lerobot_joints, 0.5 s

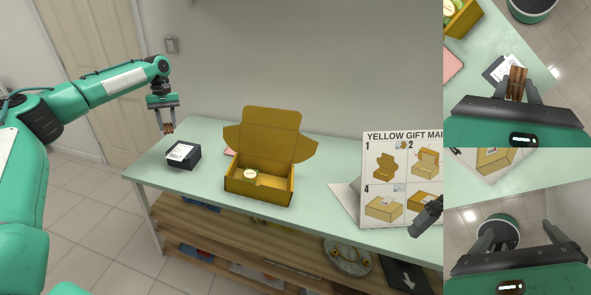R joints 100 67 -88 118 -81 99 -129, 486 -340 165, 0 0 -100, 0 -100 0, 110. L joints 107 52 -99 69 108 -105 -123, 644 441 207, -17 -13 -98, -63 78 0, 38. Torso joints 494. Base. Head 21 34. Camera 136 29 533, 77 29 -57, 35 -94 0
{"right_j1.pos": 100.4, "right_j2.pos": 67.4, "right_j3.pos": -87.7, "right_j4.pos": 117.8, "right_j5.pos": -80.8, "right_j6.pos": 98.6, "right_j7.pos": -128.8, "right_grip.pos": 100, "left_j1.pos": 106.9, "left_j2.pos": 52.3, "left_j3.pos": -98.7, "left_j4.pos": 68.9, "left_j5.pos": 108.3, "left_j6.pos": -105.0, "left_j7.pos": -122.7, "left_grip.pos": 34, "t1.pos": 494.0, "forward.pos": 0.0, "left.pos": 0.0, "turn_left.pos": 0.0, "pan.pos": 20.5, "tilt.pos": 34.4}

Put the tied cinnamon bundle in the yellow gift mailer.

{"right_j1.pos": 100.4, "right_j2.pos": 67.5, "right_j3.pos": -87.7, "right_j4.pos": 117.9, "right_j5.pos": -80.8, "right_j6.pos": 98.6, "right_j7.pos": -128.8, "right_grip.pos": 100, "left_j1.pos": 106.9, "left_j2.pos": 52.2, "left_j3.pos": -98.7, "left_j4.pos": 69.0, "left_j5.pos": 108.3, "left_j6.pos": -105.1, "left_j7.pos": -122.7, "left_grip.pos": 23, "t1.pos": 494.0, "forward.pos": -0.8, "left.pos": -8.9, "turn_left.pos": 1.2, "pan.pos": 20.5, "tilt.pos": 34.4}
